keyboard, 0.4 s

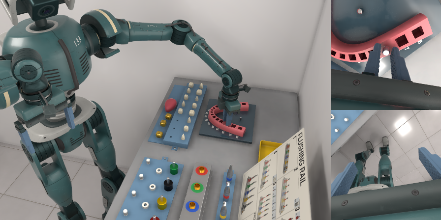R -311 552 610, 0 100 0, -67 0 -75, 110. L 235 866 1027, 0 100 0, 27 0 -96, 19. Base. Camera 923, -2 62 79, 100 3 0

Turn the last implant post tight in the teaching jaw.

L> d1 f1 q47
